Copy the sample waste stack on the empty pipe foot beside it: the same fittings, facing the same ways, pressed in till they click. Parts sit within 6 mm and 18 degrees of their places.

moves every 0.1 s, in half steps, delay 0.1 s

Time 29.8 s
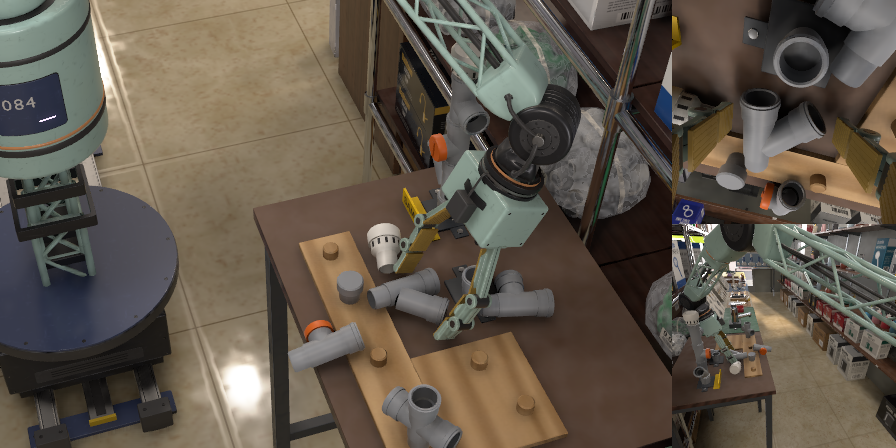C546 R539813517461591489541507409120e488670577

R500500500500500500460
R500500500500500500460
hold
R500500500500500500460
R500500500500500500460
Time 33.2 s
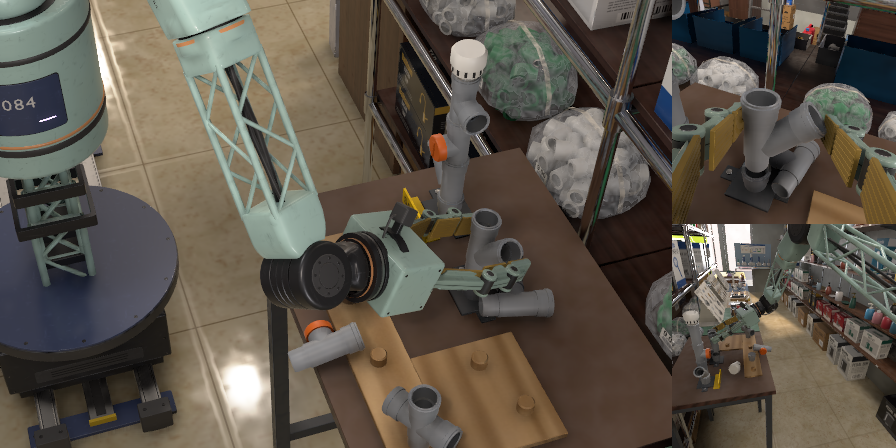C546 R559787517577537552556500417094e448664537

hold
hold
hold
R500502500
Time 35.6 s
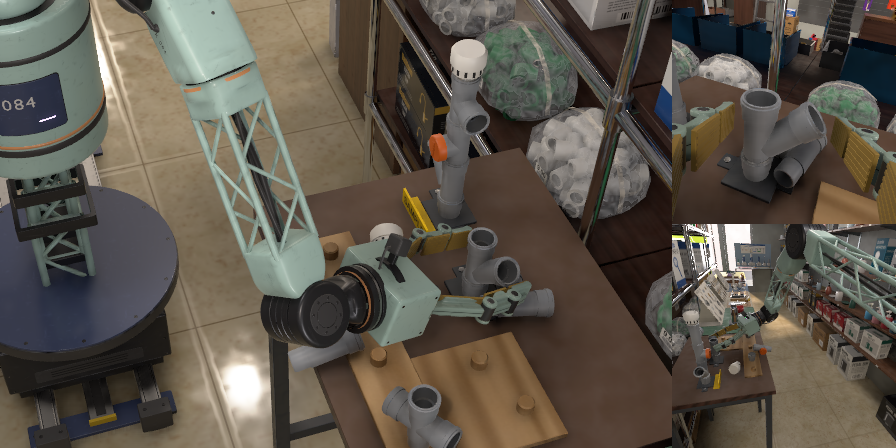C546 R560796518577534554558500418117e450676532

hold
R489496492
R475490481
R464480471496496501500
R463474467488488502500
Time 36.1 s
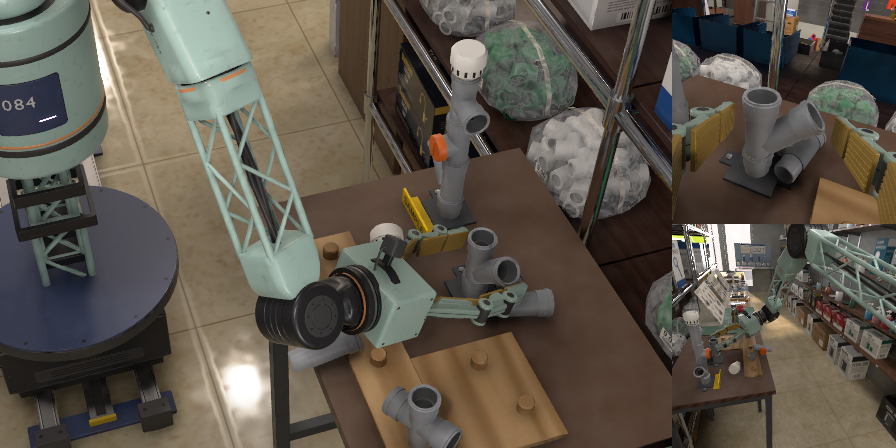C546 R557795516577534554558500418117e448675531

R477472477474474504500
R493476491463462507500
R504480501457454510500
R505482505453454511500
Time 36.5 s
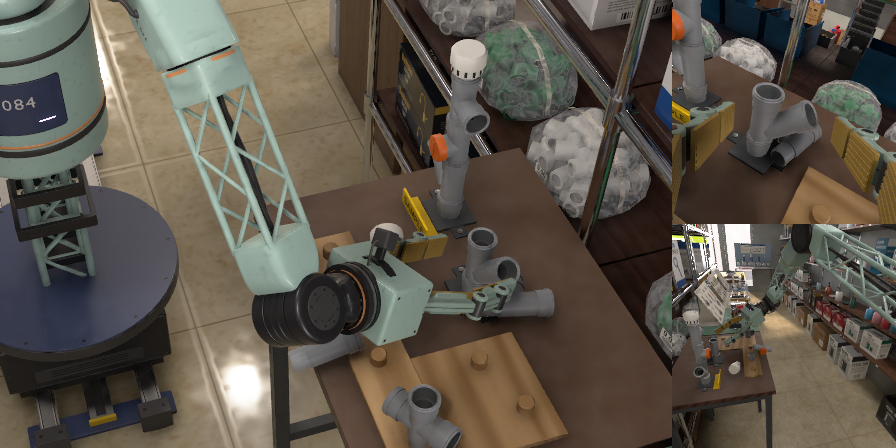C546 R551789511566545560571488430117e446671532

R507484509453454511500
R508484511453454509500
R508488511451454509500
R506484515451454511500
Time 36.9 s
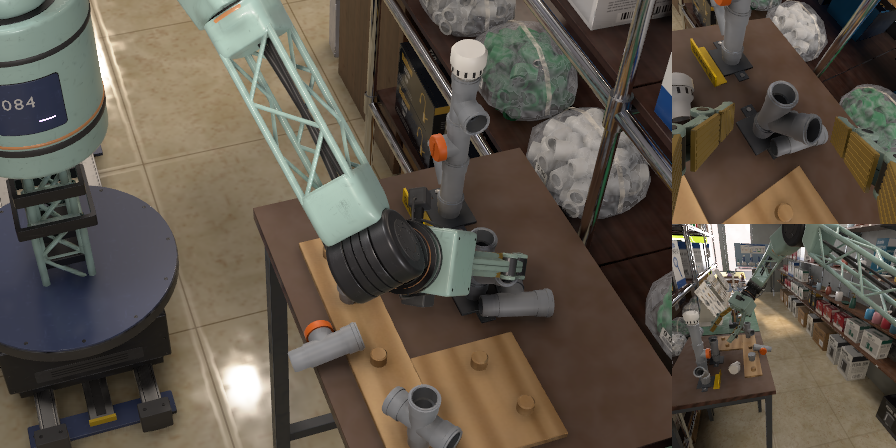C546 R552786512541570559591475466117e454665541

R509482519451454511500
R511484519451454511500
R509482521451454511500
R509482523451456511500
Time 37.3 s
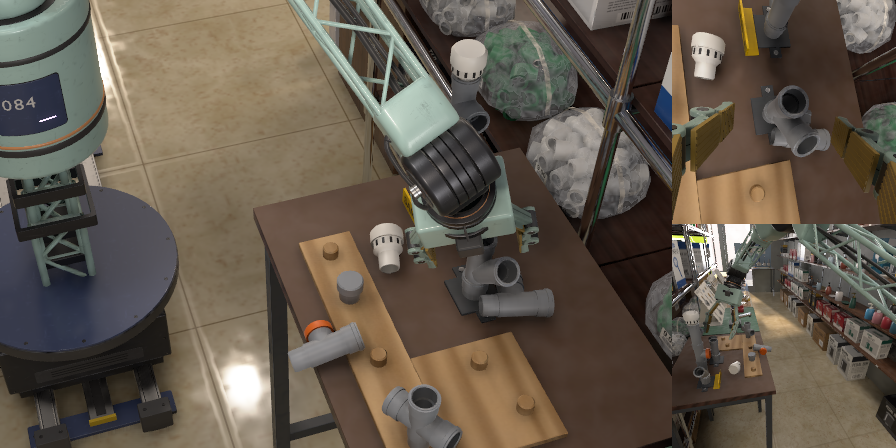C546 R554783516519589541597476507117e462655555

R512480527453458511500
R512482529455460510500
R512490531461466510500
R512500529471474506500
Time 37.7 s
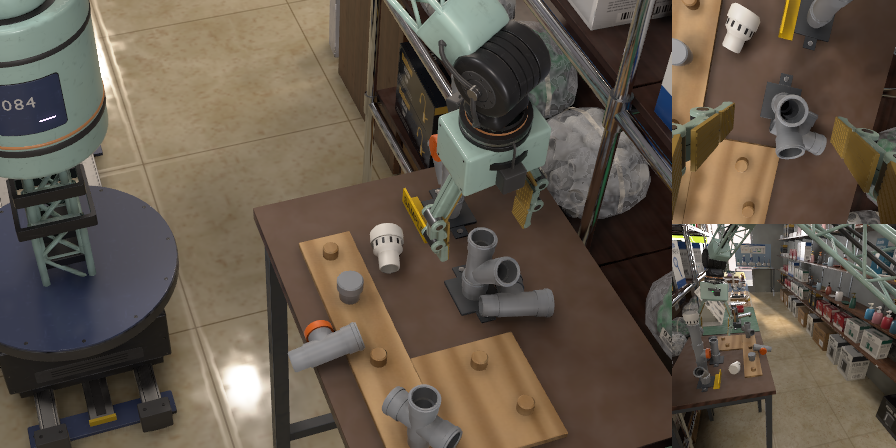C546 R556779521504599514590490543117e468643573

R508502517482484505500
R501500508
hold
hold
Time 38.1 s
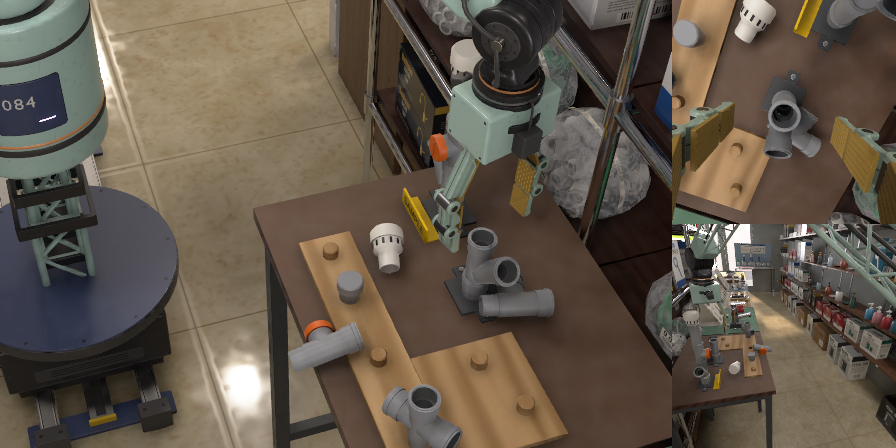C546 R558779525500600500583500555117e471639582

R502500500
hold
R500508500500502500460
R500520500500502500460
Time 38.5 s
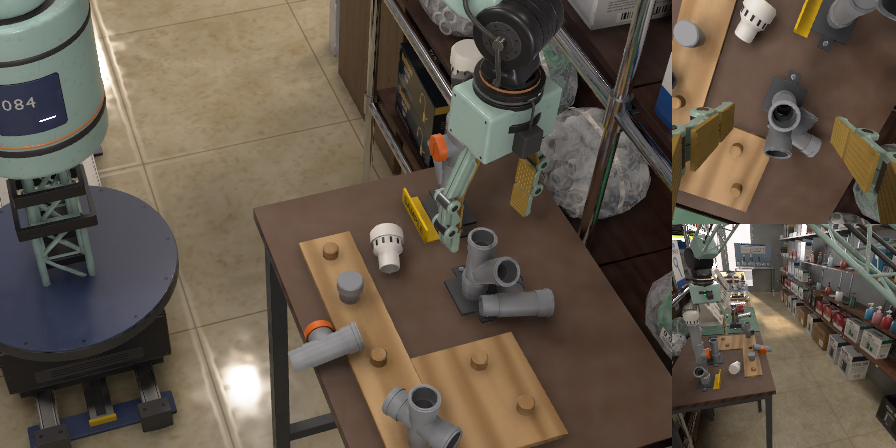C546 R558779525500600500583500555117e471639582

R500528500500504500460
R500530500500504500460
R498532500
R500536500500502500500
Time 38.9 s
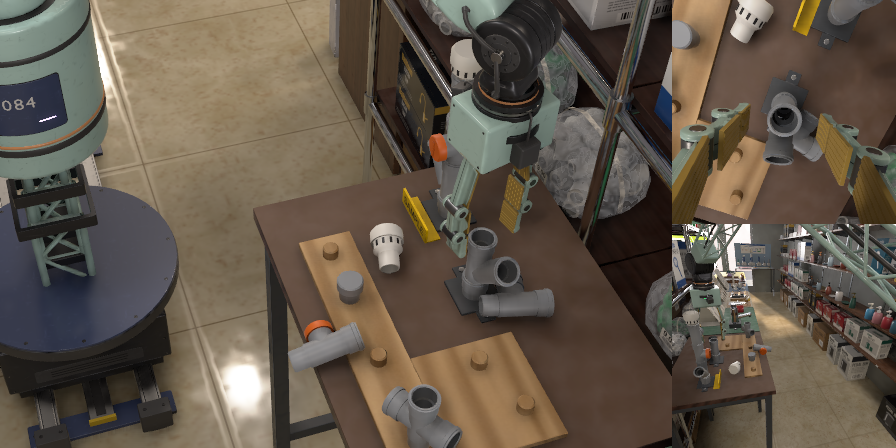C546 R558783525500600500585500553082e472641581

R500534500
R500526502
R498514502
R500506500
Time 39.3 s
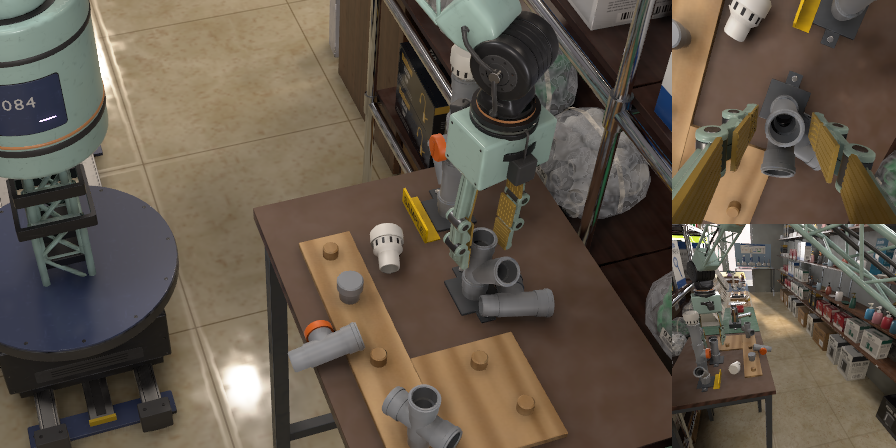C546 R558791525500600501585500552064e474645580

hold
R500500500
hold
R500498500500500500460
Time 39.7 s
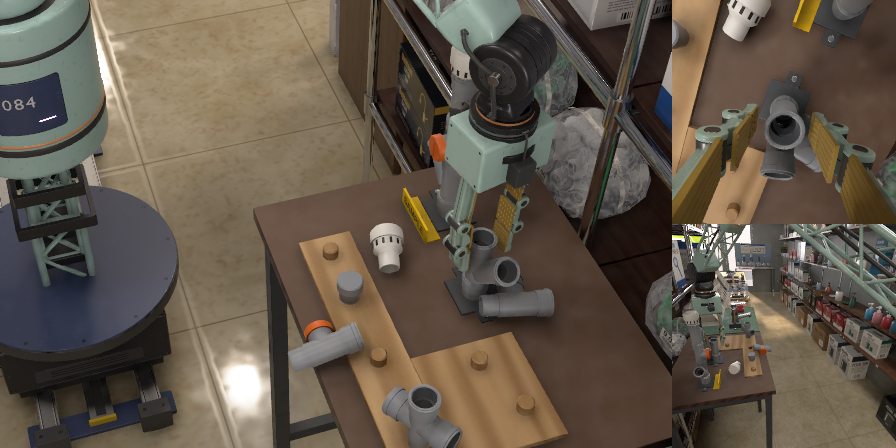C546 R558792525500600501585500552064e474645580

R500500500500500500460
R500500500500500500460
R500500500500500500460
R500500500500500500460
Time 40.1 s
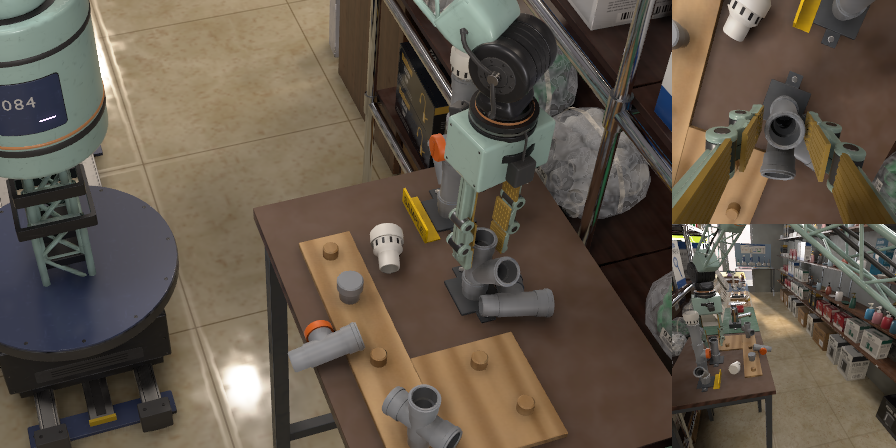C546 R558792525500600500585500552044e474645580

R500500500500500500490
R500500500500500500490
R500500500500500500490
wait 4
R500500500500530500500
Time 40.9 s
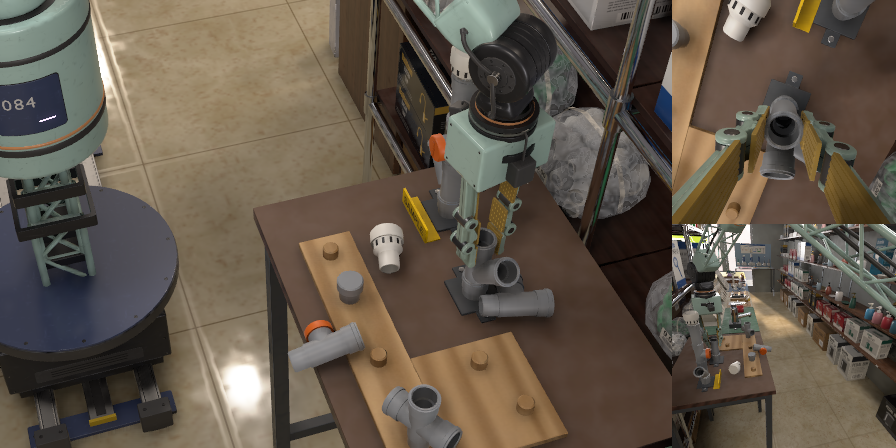C546 R558792525500600500585500552038e474645580

R500500500498562500500
R500500500498574500500
R500500500500576500500
R500500500500578500500
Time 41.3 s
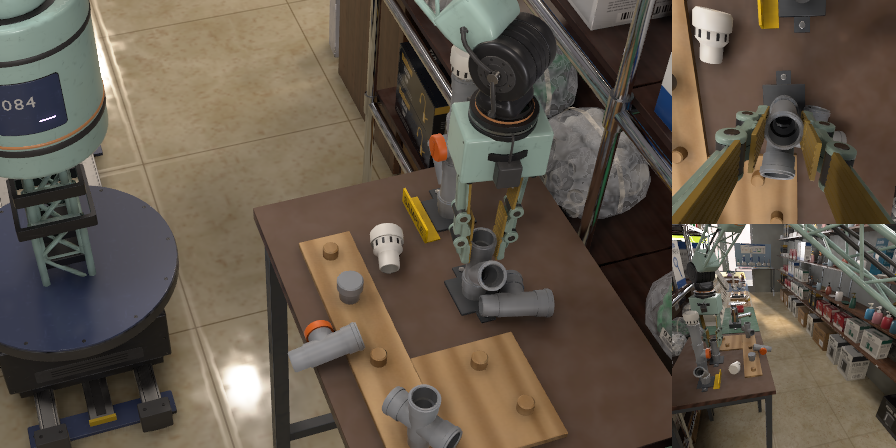C546 R558792525500600500600500509038e474645580

R500500500500578500500
R500500500500578500500
R500500498500578500500
R500500500500578500500
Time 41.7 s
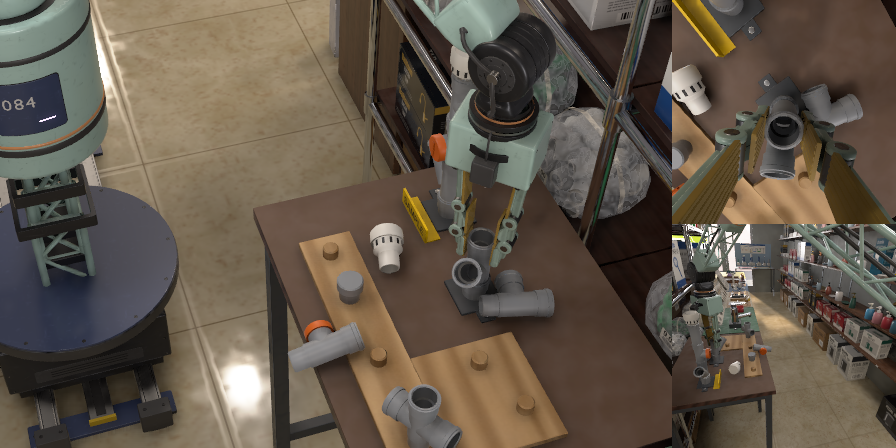C546 R558792525500600500587500450038e474645580

R500500500500578500500
R500500500498578500500
R500500500500578500500
R500500500500578500500
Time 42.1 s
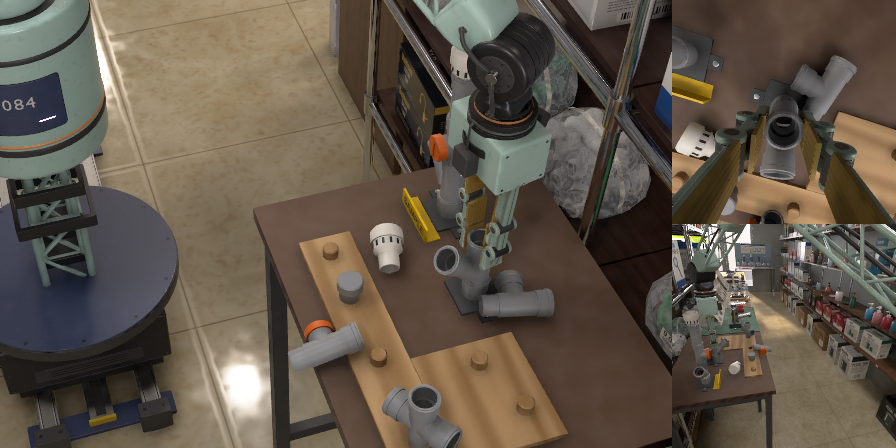C546 R558792525500600500542499409038e474644580

R500502498500578502500
R500500500500578502500
R500500500500578500500
R500500500500578500500
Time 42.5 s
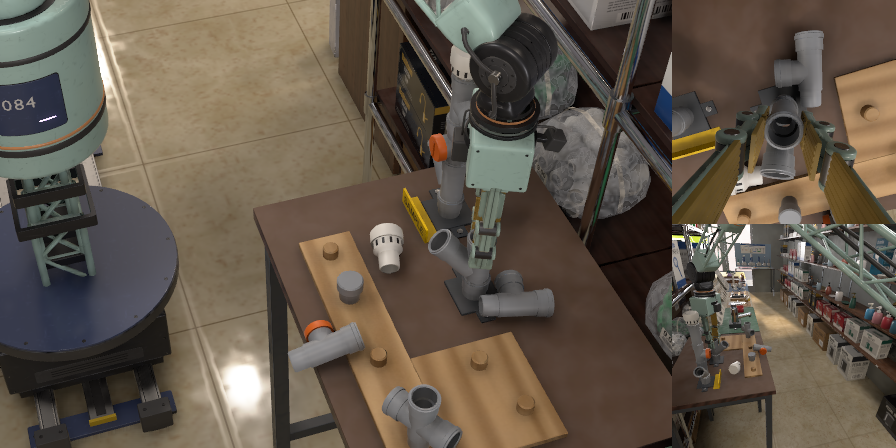C546 R558792525500600500482500402038e474645580

R500500500500578500500
R500502500500578500500
R500500500500578500500
R500500500500576500500
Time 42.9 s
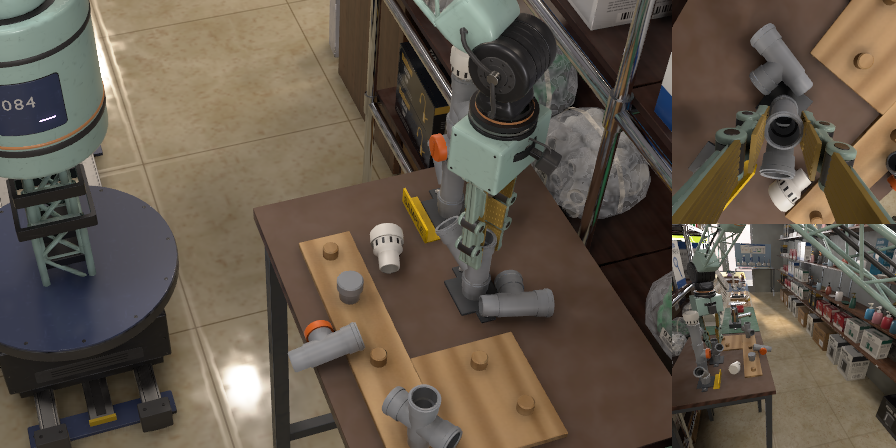C546 R558792525500600500429500430038e474645580

R500500500500572500500
R500500500500552500500
hold
hold
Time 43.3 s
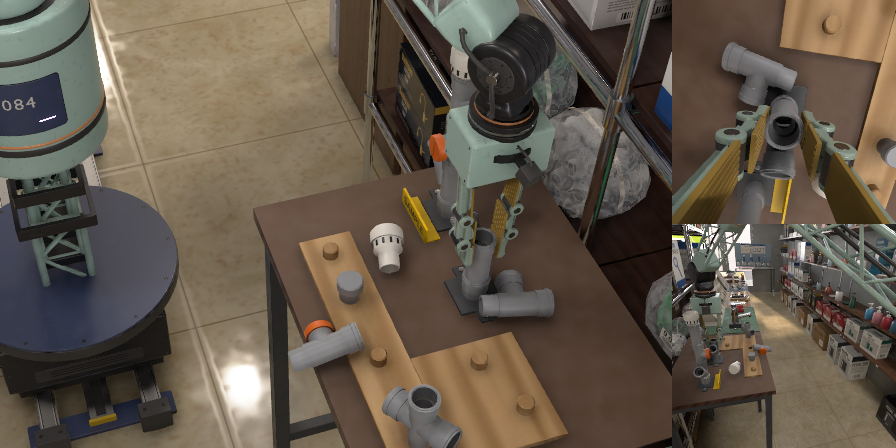C546 R558792525500600500405500468038e474645580

R500502500500500500500
R500506500
R500510500
R500516500
R500520500
R500522500
R500524500
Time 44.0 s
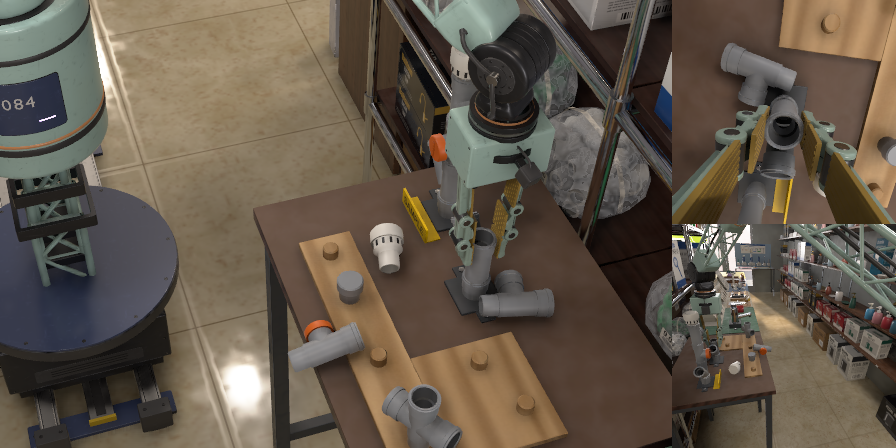C546 R558792525500600501405500468038e474645579

hold
hold
R498508500
R498496500
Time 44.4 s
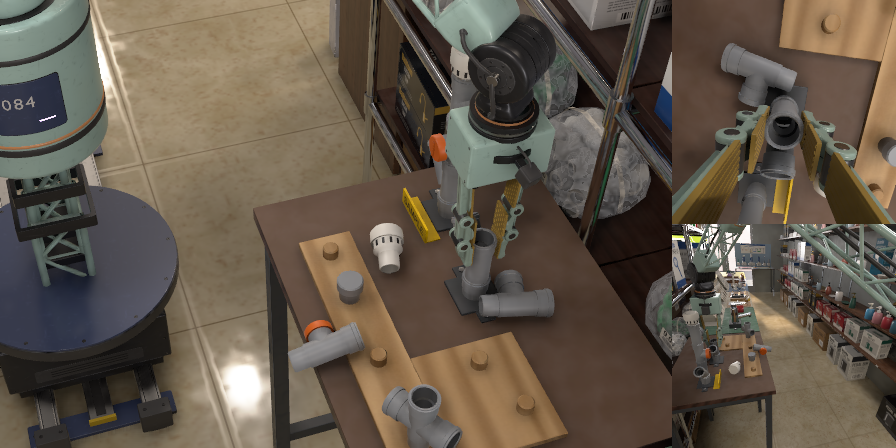C546 R558792525500600500405500468038e474645579

R498494500
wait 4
R500500500
hold
hold
hold
R500500500500500500540
R500500500500500500540
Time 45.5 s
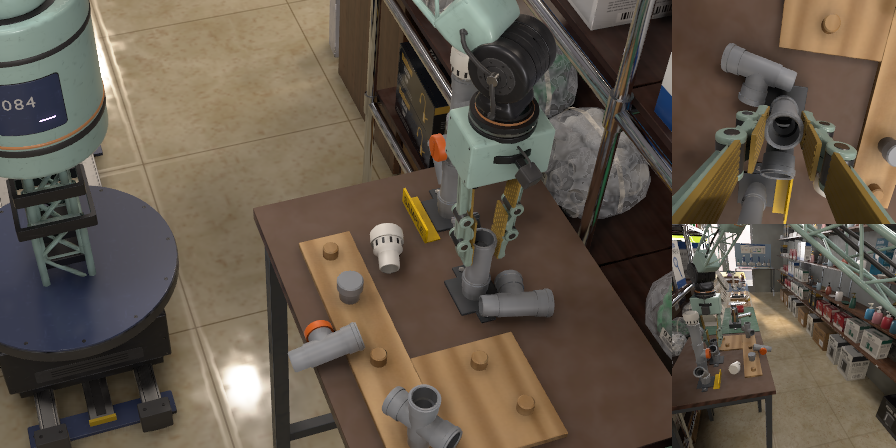C546 R558792525500600500405500468038e474645580

R500500500500500500540
R500500500500500500529
hold
hold
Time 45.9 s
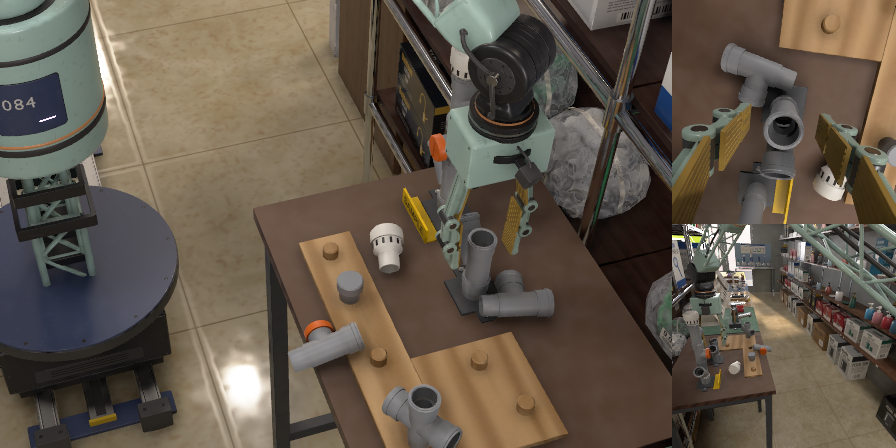C546 R558792525500600500405500469081e474645580

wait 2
R498480500
R498458500
R498438500500498500500
R498430498501494504500
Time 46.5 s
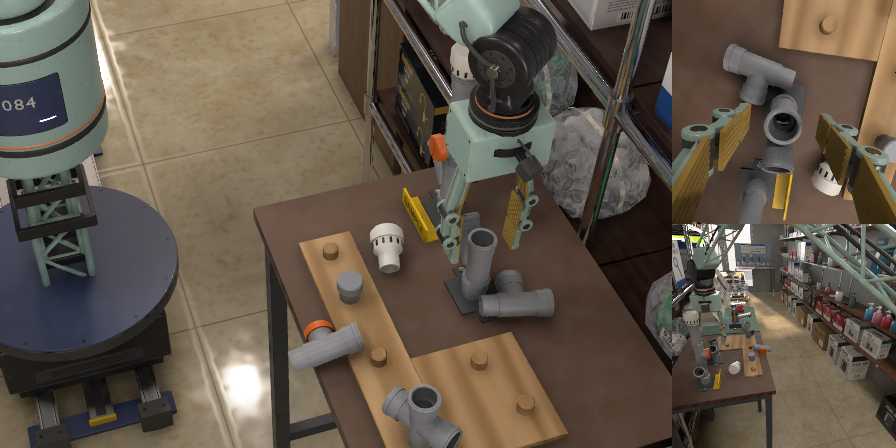C546 R557788525500600500405500469081e473642580

R484430490506474515500
R473442478512454527500
R467470464517442534500
R462492461518438538500
